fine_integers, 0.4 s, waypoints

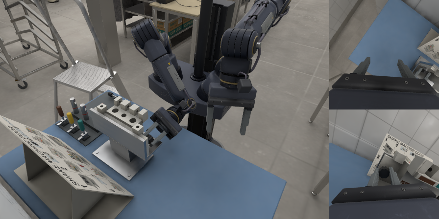R 561 143 129, 100 0 0, 0 -85 53, 29. L 496 368 266, 29 17 -94, 50 -86 0, 80. Base. Camera 942 491 710, -60 -45 -66, -60 80 0
56092,14252,12851,19057,5438,19013,2859,49615,36762,26642,-29057,-7841,-5064,7987,0,0,0

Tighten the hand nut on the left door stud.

56065,14331,12962,22572,-786,22472,1957,49597,36739,26653,-29048,-7837,-5062,7986,7,-22,-4
